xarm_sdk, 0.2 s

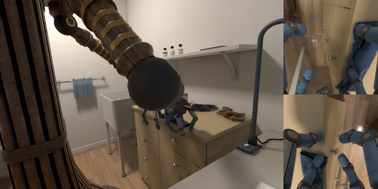R 530 -257 160, 25 -4 -97, -67 71 -21, 57, tips 0 -38 179, 38 0 178, 0 39 179, -38 0 179. L 512 -72 156, 19 -4 -98, 66 75 9, 140, tips 0 80 179, 79 0 179, 0 -79 179, -79 0 179. Base. Camera 0 -781 494, 48 86 -18, 86 -50 -7
right.set_servo_cartesian([530.3, -257.4, 160.0, -167.9, 8.6, -134.8])
right.set_gripper_position(249)
right.move_thumb(0.0, -38.2, 178.9)
right.move_index(37.9, 0.1, 178.5)
right.move_middle(0.4, 38.6, 179.2)
right.move_ring(-38.3, 0.0, 178.7)
left.set_servo_cartesian([512.0, -71.8, 155.8, 174.6, 9.6, 137.7])
left.set_gripper_position(609)
left.move_thumb(0.0, 80.3, 178.6)
left.move_index(79.4, -0.1, 178.9)
left.move_middle(0.3, -79.2, 179.1)
left.move_ring(-79.1, 0.2, 178.9)
base.move(0.0, 0.0, 0.0)

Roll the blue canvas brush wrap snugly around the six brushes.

right.set_servo_cartesian([529.8, -257.6, 156.4, -168.0, 7.9, -134.7])
right.set_gripper_position(250)
right.move_thumb(0.0, -38.3, 178.9)
right.move_index(38.8, 0.1, 179.3)
right.move_middle(0.4, 38.5, 179.2)
right.move_ring(-40.0, 3.0, 179.9)
left.set_servo_cartesian([513.7, -72.9, 154.1, 175.2, 9.3, 139.8])
left.set_gripper_position(605)
left.move_thumb(0.0, 78.3, 178.6)
left.move_index(79.4, -0.2, 178.7)
left.move_middle(0.3, -79.6, 179.1)
left.move_ring(-79.5, 0.4, 178.9)
